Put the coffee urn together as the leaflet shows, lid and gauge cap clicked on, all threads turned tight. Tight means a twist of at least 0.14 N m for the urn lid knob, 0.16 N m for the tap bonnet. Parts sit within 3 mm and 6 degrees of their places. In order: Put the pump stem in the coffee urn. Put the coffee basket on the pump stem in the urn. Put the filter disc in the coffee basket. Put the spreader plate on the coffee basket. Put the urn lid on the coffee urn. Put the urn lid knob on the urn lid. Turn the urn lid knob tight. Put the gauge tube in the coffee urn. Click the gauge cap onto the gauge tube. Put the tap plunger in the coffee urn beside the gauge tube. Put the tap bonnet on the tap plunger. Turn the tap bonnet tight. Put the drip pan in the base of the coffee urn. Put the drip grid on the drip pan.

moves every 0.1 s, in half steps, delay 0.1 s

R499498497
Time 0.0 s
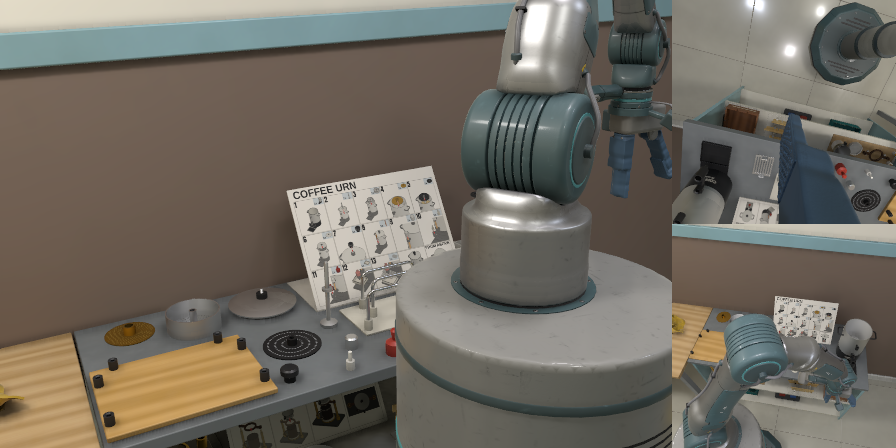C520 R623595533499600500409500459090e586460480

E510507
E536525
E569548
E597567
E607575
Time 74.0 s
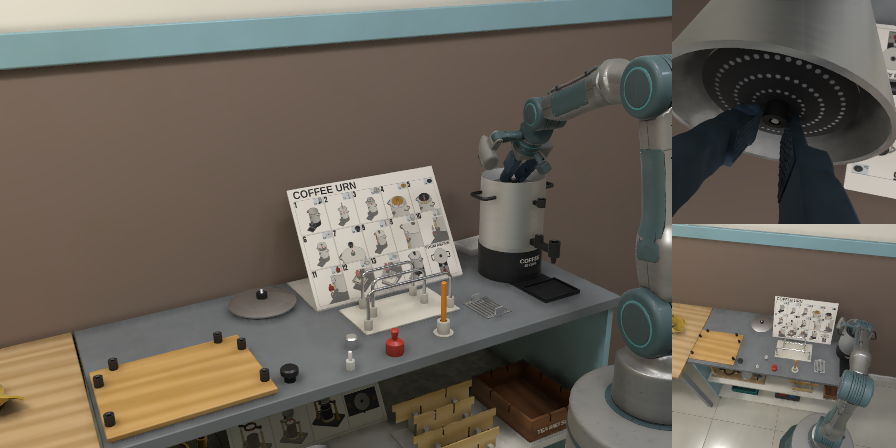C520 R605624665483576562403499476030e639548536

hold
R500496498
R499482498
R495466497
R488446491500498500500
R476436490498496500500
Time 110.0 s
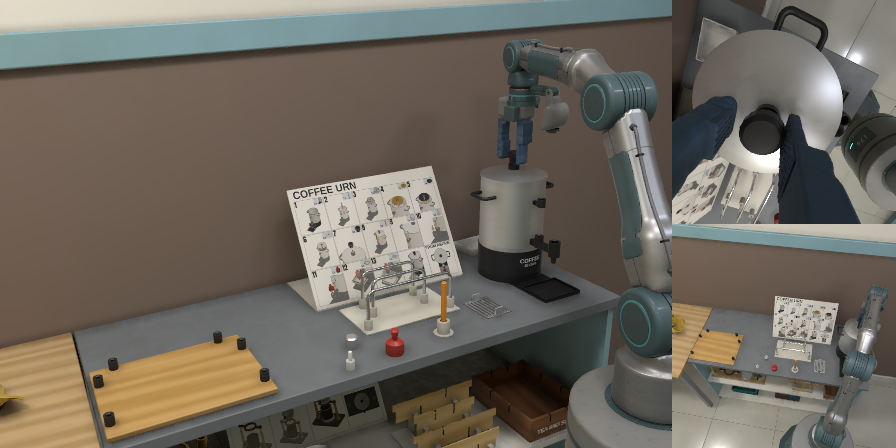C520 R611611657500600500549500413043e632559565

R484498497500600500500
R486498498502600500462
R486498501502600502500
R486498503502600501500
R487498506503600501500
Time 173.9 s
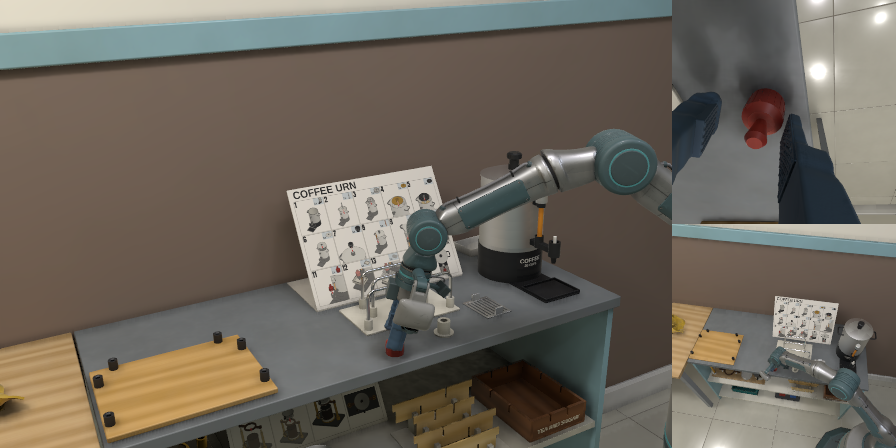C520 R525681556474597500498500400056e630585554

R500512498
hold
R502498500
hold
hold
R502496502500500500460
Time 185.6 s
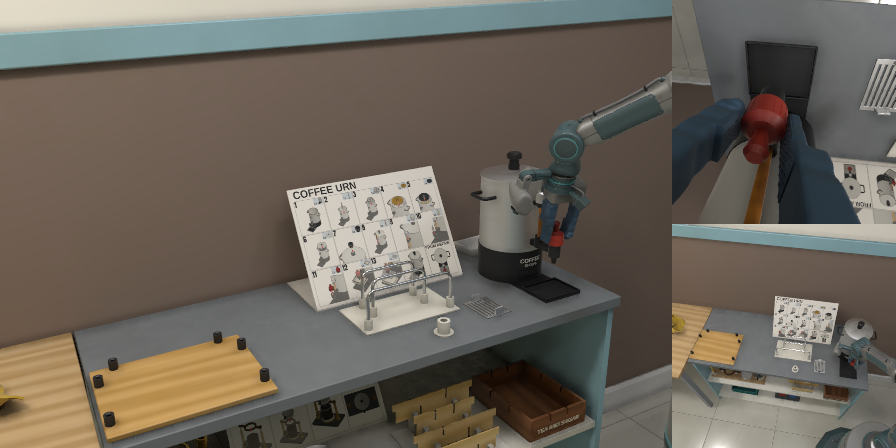C520 R622651627499597524400500495036e693549563

R506498510504564502500
R505498505502538502500
hold
hold
R499498503501500502510
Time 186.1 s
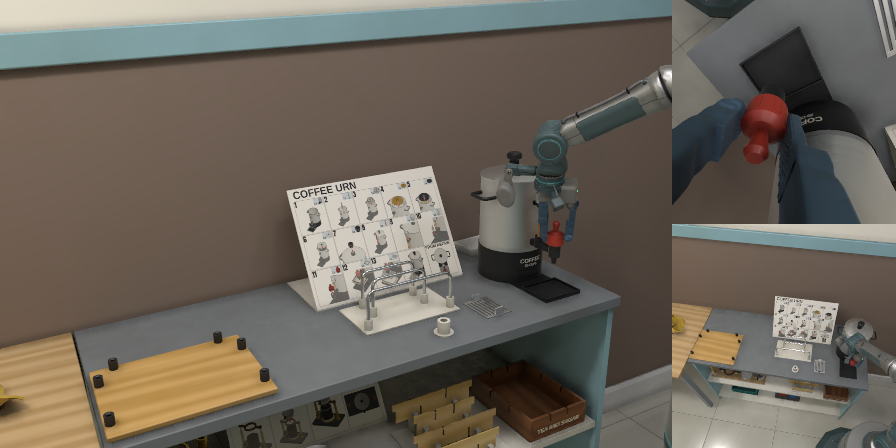C520 R623651629509597524406500534036e689550565

R496498501501494502507
R495498498501468502500
R493498492500440500500
R498498484500420500500
R498496480500408502500
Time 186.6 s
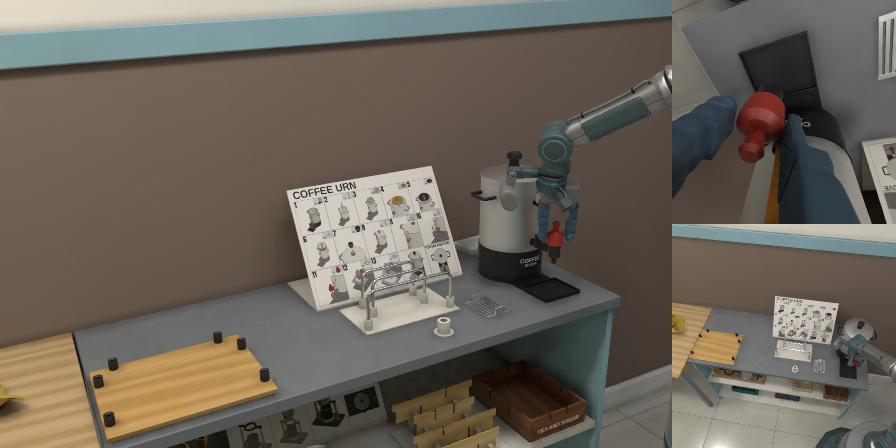C520 R622651628502597526400501504044e692549564

R503496480500404500500
R504498481500404500500
R508498482498404499500
R511498483498404499500
R514498486500404500500
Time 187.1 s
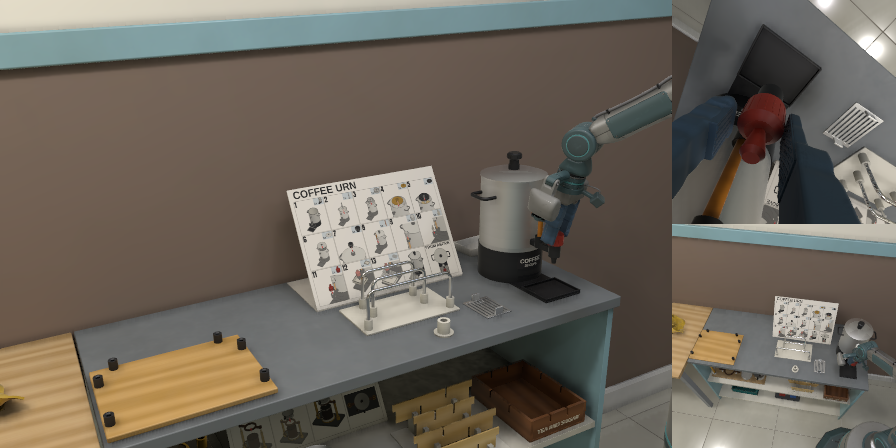C520 R622651623480597517435500424044e701547559

R515498487500408500500
R515496489499420498500
R512498492499436498500
R507500495500462500500
hold
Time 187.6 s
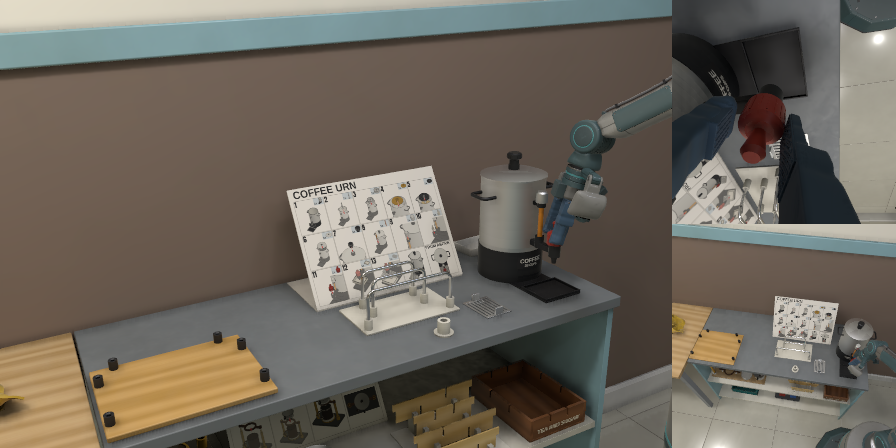C520 R625651620474597500502500400044e702547560

hold
hold
R502496502500500500460
R502494504500504500460
R498496506500530500460
R492498506500560500460
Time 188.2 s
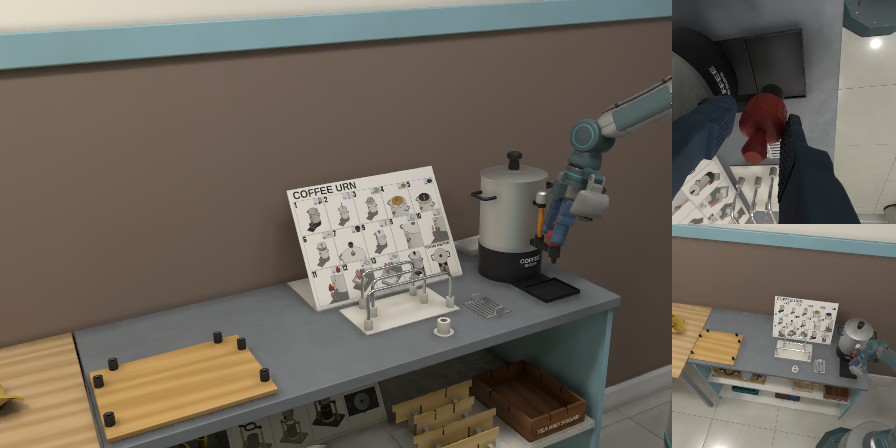C520 R625651621474597499503500400042e702547560

R488498509500580500490
R490498510500588500490
R492498512501592502490
R492498514501594502500
R496498517501596502500
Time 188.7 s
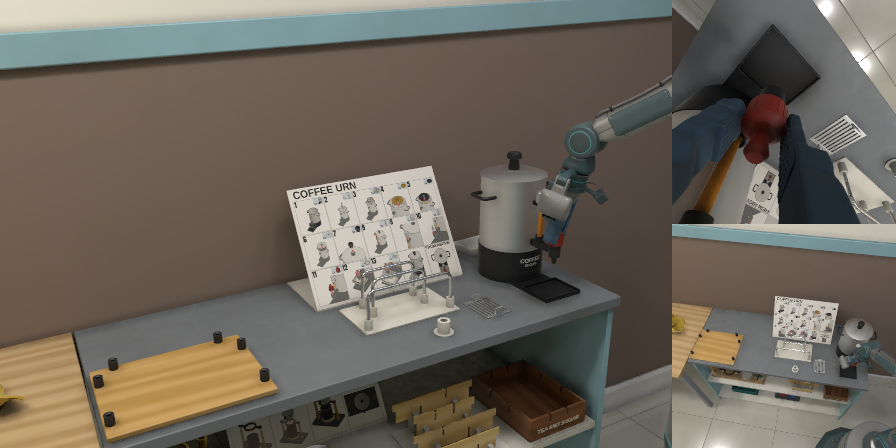C520 R623651623483597517429500430036e700547559

R499496517503596503500
R502498517504596502500
R503498516504594501500
R506498513502582500500
R506498510502564502500
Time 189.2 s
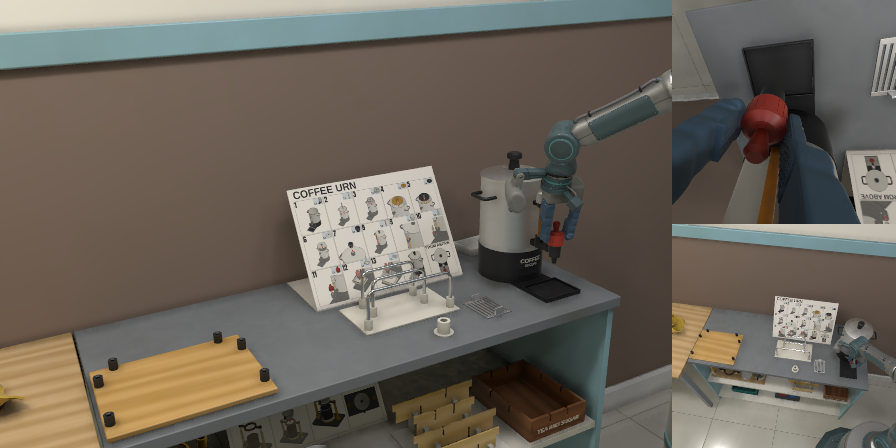C520 R623651627501597525400500504036e693549563

R503496506502536502500
hold
R501496502503502501500
hold
hold
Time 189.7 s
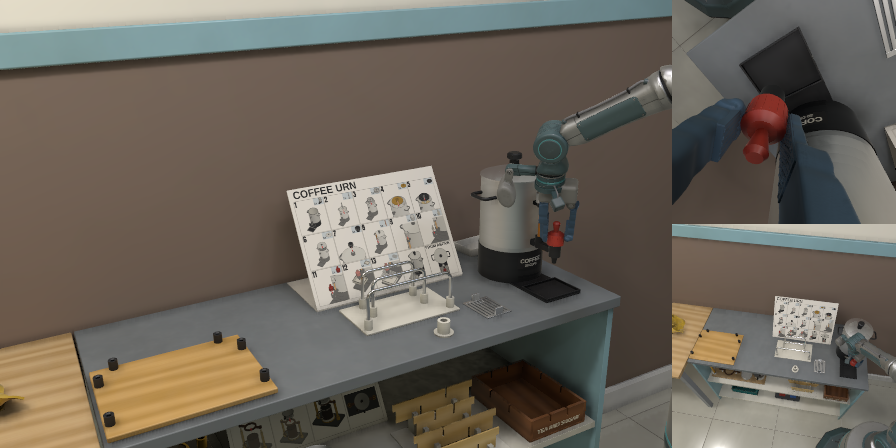C520 R623651629509597524406500534036e690550565

R499498503500498500510
R497498503500494500507
R497498497500470500500
R498496488501440502500
R497496482501418502500
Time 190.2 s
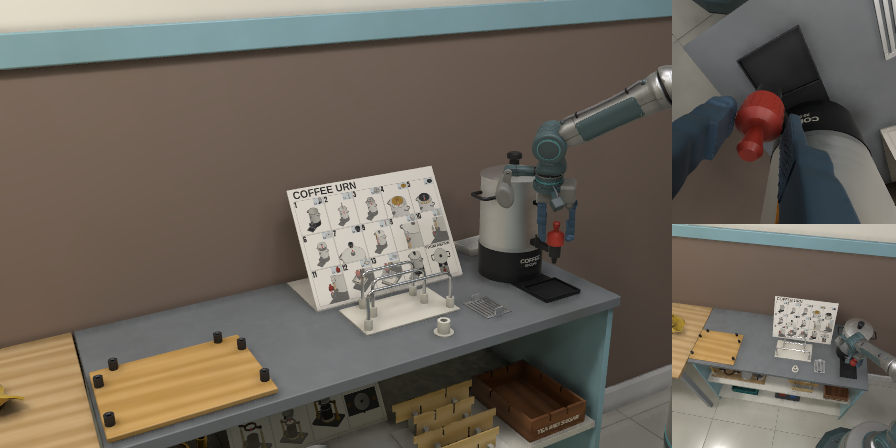C520 R622651629507597524403501525043e690549565

R498496480500408500500
R501498480500404500500
R504498481500404500500
R510496482498404499500
R511498483498404499500
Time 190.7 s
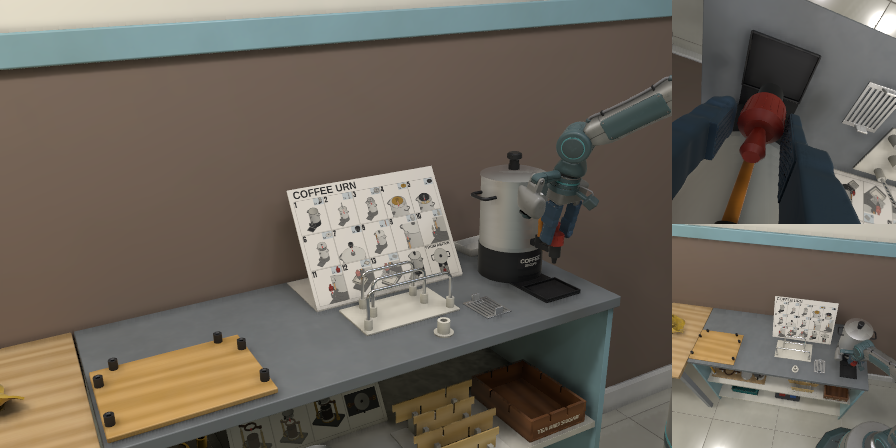C520 R622651624486597522417500444043e700547559

R512498484500404500500
R515498487500408500500
R515498491500420500500
R512498492499436498500
R507498495500462498500
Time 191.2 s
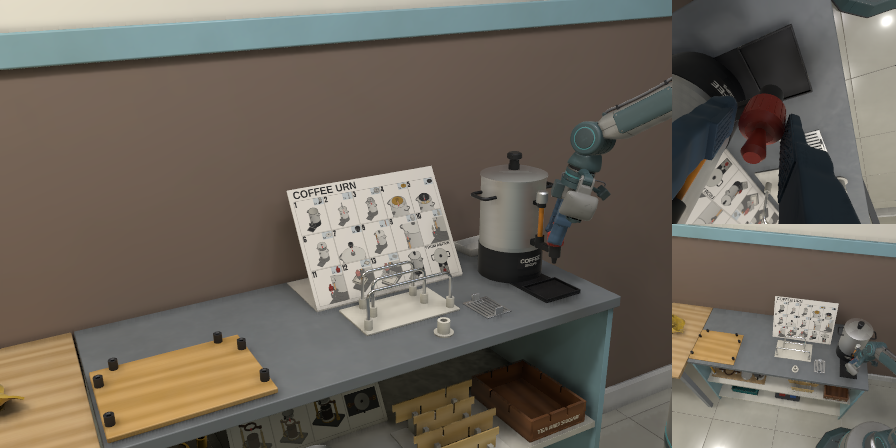C520 R625651621474596502493500400043e702547560

hold
hold
hold
R502498502500500500460
R500496504500506500460
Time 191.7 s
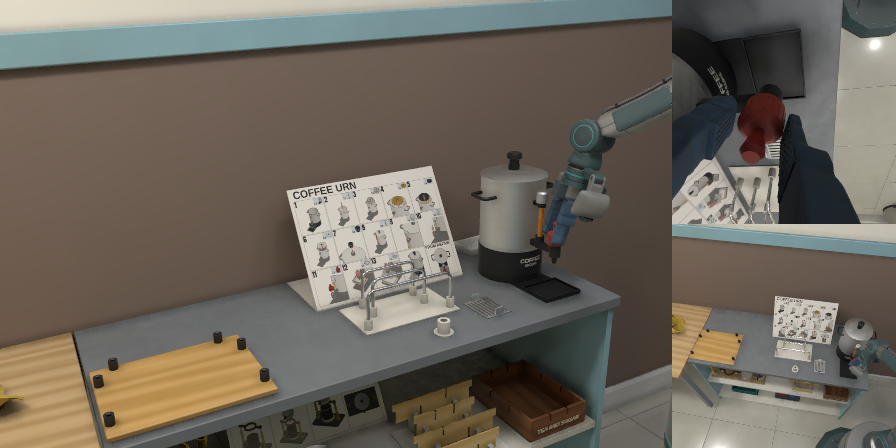C520 R626651620474597499504500400043e702547560

R496496504500530500460
R492496504500558500463
R490496507502578500500
R490496510502588502500
R491496512501594502500
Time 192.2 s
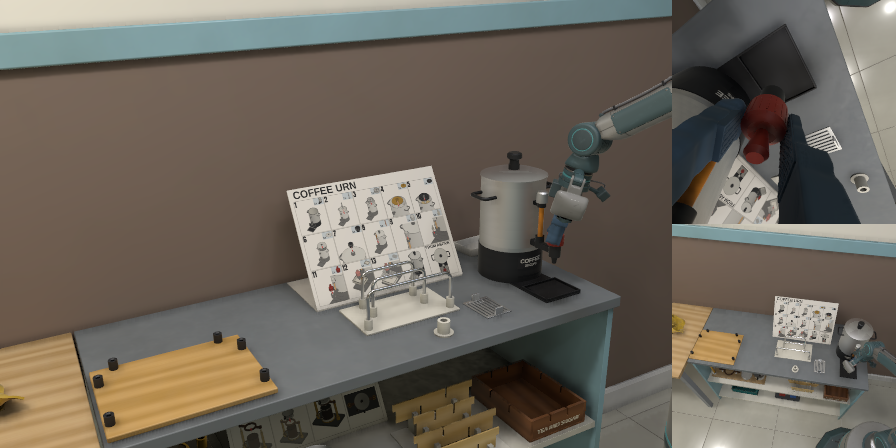C520 R624651622478597512450500413036e702547559

R492496514501596502500
R494496515501596502500
R497496516503596503500
R502496517504596502500
R503496516501594503500
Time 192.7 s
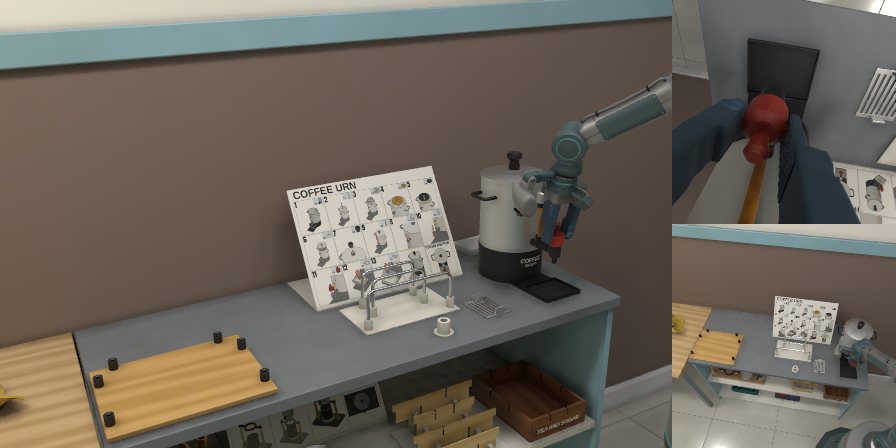C520 R623651626495597524403501477036e697548561

R506496513502582502500
R506496510502564502500
R503496506502536502500
R501496504502512501500
R501496502
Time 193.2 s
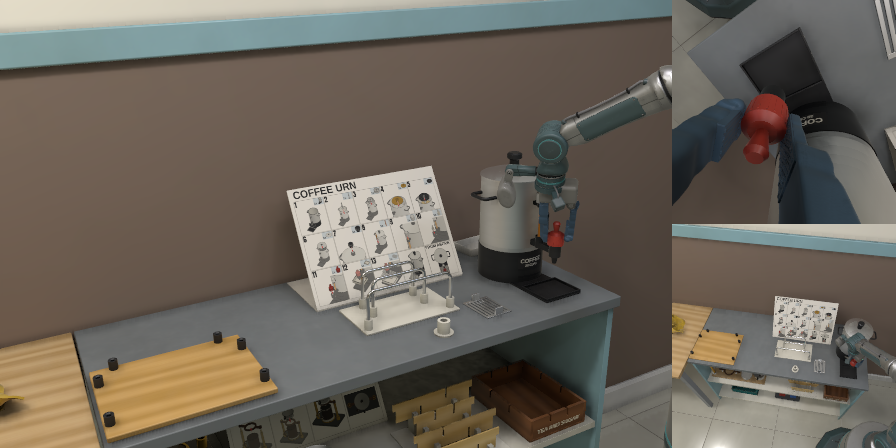C520 R624651629509597523406501534036e690550565

hold
R500496500503500501510
R499496503503500501508
R496496501501496502500
R498498494500472500500
R498498488500442500500
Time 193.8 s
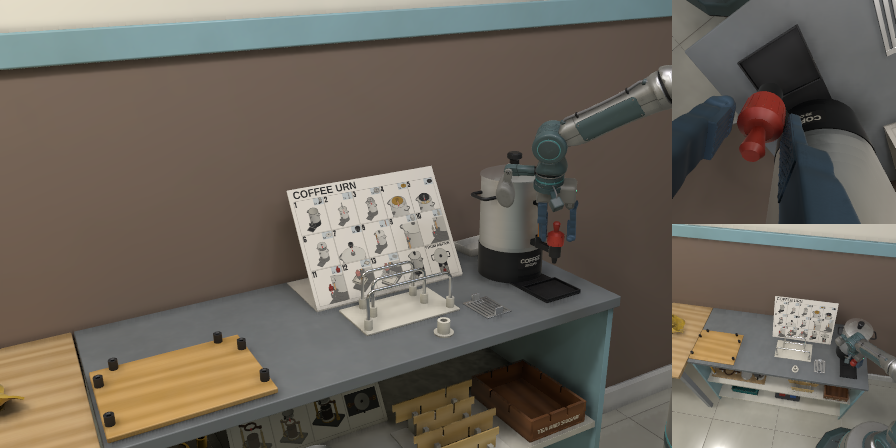C520 R623651629508597524405500531044e690549565

R498496484500420500500
R500496482500410500500
R501498480498406500500
R504498480498404500500
R508498481500402500500
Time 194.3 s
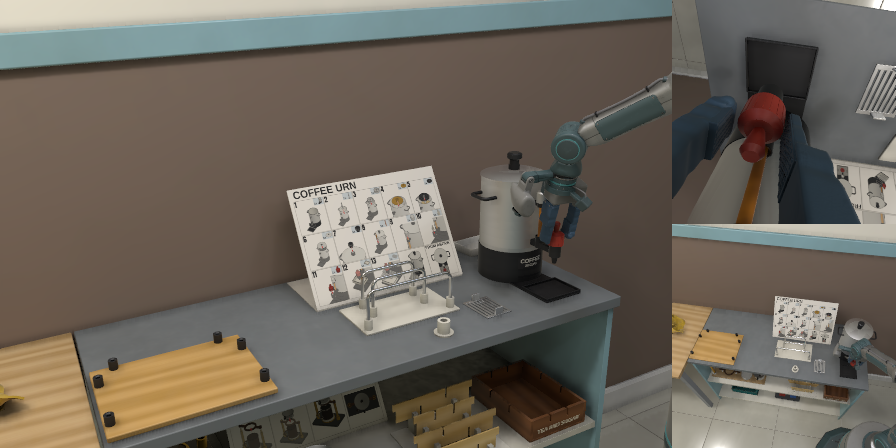C520 R622651625489597523411500454044e699547560

R511498483500402500500
R514496485499406501500
R515498487497408500500
R514498488499418498500
R512498492500434500500
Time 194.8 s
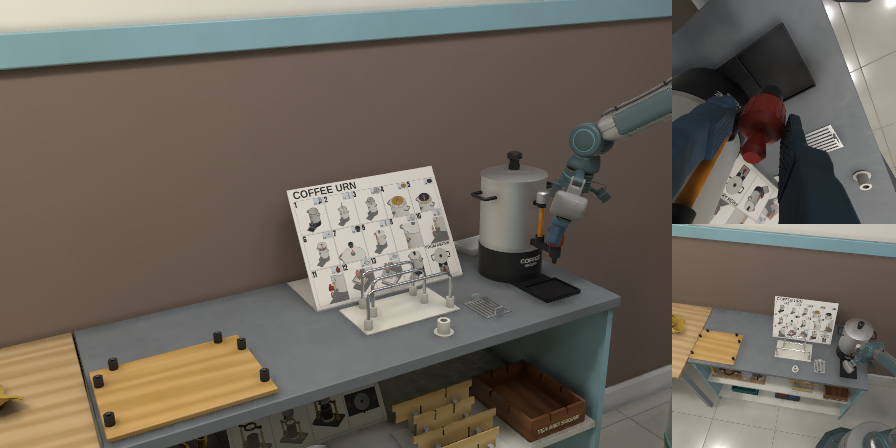C520 R624651621475597507472499404044e703547559

R509498495500460500500
hold
hold
R500498502500500500460
R500498504500504500460
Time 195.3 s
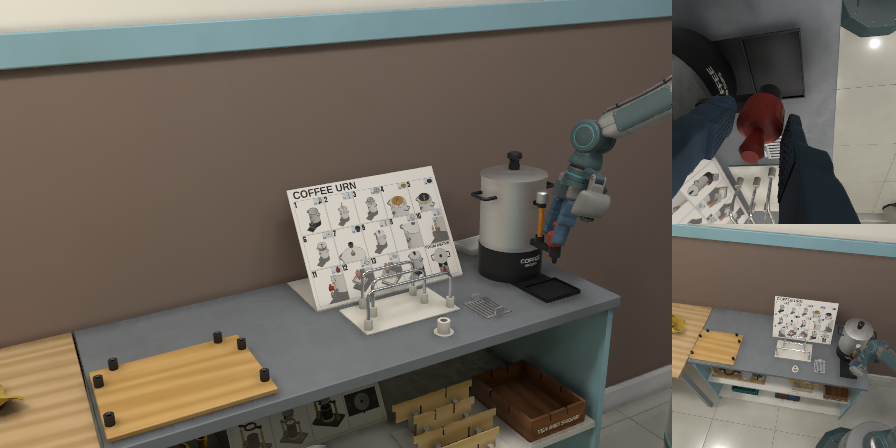C520 R626651620474597498504499400044e702547560

R496498506500530500460
R492498506502560500460
R490498507502578500490
R490496510500588500490
R491496512501594502490
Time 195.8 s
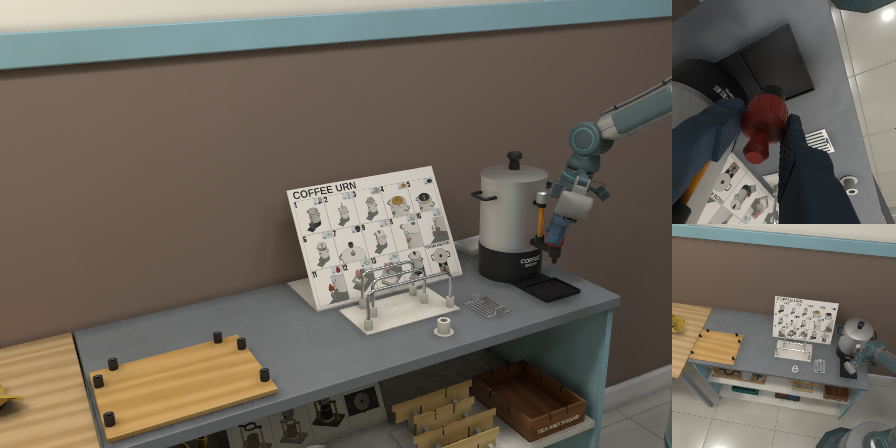C520 R624651622477597510458500409036e702547559

R494496513501596502500
R496496514501596502500
R497496516502596501500
R501496514502596501500
R504496514502594501500
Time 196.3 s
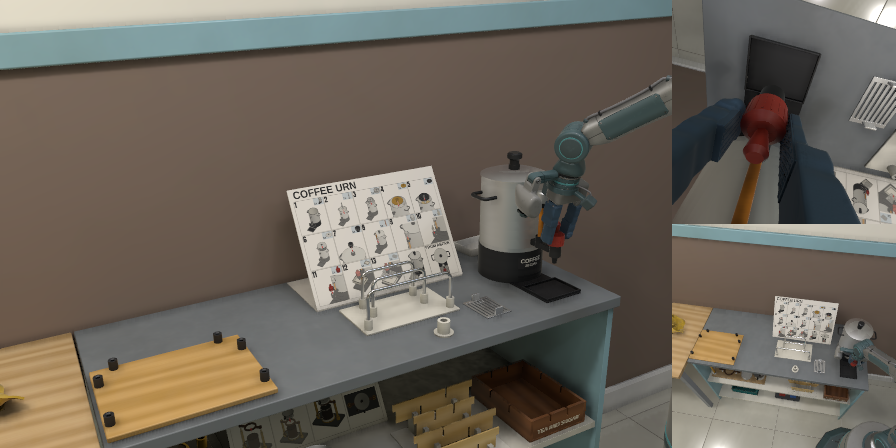C520 R623651626492597523405500468036e697548561

R506496513502582500500
R506496510502564502500
R505496505502538502500
hold
hold
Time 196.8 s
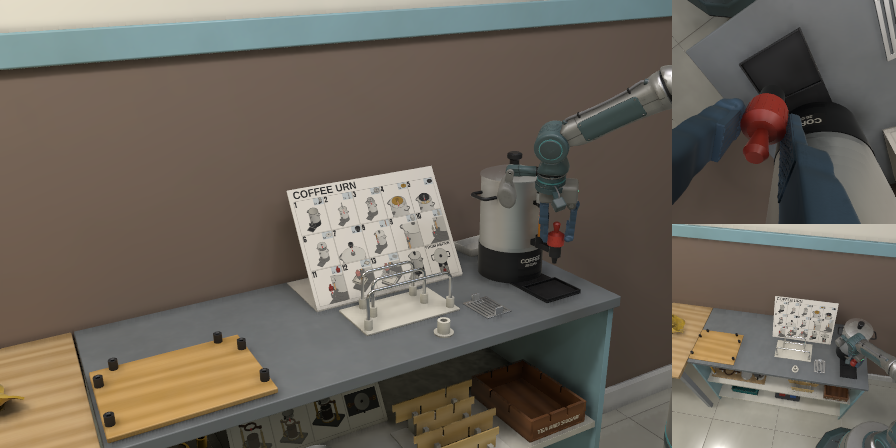C520 R624651629509597523406501533036e690549565

R498496501502500499510
R496496501500494500507
R494496496501468502500
R498498488501440502500
R499496482500420500500
